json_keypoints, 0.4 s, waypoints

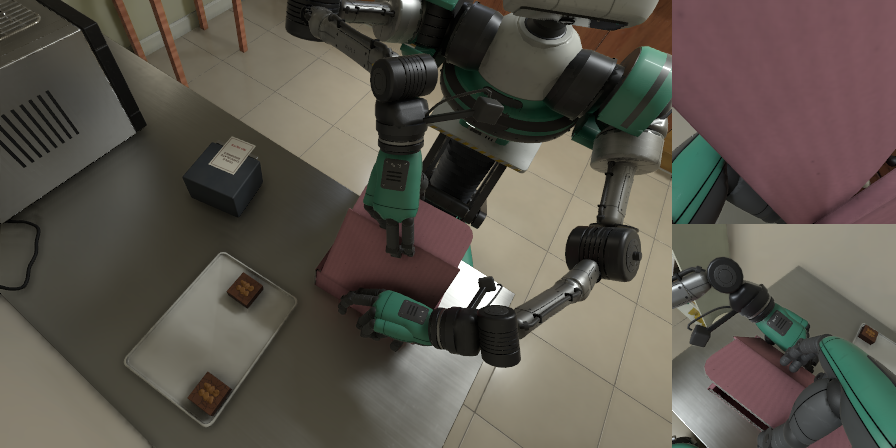R 519 -10 1105, -28 26 -92, 94 26 -22, 78, tips 13 0 125, 23 92 125, 6 93 125, -10 40 66, -22 38 59. L 644 19 948, 27 -24 -93, 1 97 -25, 96, tips 16 9 124, 25 -111 121, 6 -102 125, -10 -40 67, -21 -39 59. Base. Camera 851 20 1586, -46 -22 -86, -56 83 8
{"right": {"points": [553.5, -41.5, 1216.0, 473.3, -22.3, 1116.0, 565.3, 2.8, 1094.8], "thumb": [13.3, -0.3, 124.7], "index": [23.2, 92.3, 124.9], "middle": [6.1, 92.5, 125.5], "ring": [-9.9, 39.9, 65.6], "little": [-21.7, 38.5, 59.5]}, "left": {"points": [612.1, 47.5, 1060.1, 645.0, 75.0, 933.9, 643.6, -37.4, 962.4], "thumb": [15.5, 8.9, 124.0], "index": [24.9, -110.8, 121.0], "middle": [6.4, -102.1, 125.5], "ring": [-9.7, -40.1, 66.6], "little": [-21.4, -38.7, 59.5]}, "base": [0.0, 0.0, 0.000]}

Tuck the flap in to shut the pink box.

{"right": {"points": [549.4, -42.5, 1228.3, 469.8, -23.1, 1128.3, 560.5, 1.8, 1107.4], "thumb": [15.3, 1.5, 124.7], "index": [23.2, 92.6, 124.9], "middle": [6.1, 92.2, 125.4], "ring": [-9.9, 39.8, 64.9], "little": [-21.4, 38.5, 59.7]}, "left": {"points": [611.7, 47.2, 1060.2, 644.7, 74.7, 934.1, 643.2, -37.7, 962.5], "thumb": [15.6, 9.0, 123.9], "index": [23.5, -103.3, 125.0], "middle": [6.3, -101.8, 125.3], "ring": [-9.7, -40.4, 66.3], "little": [-21.5, -38.9, 59.8]}}
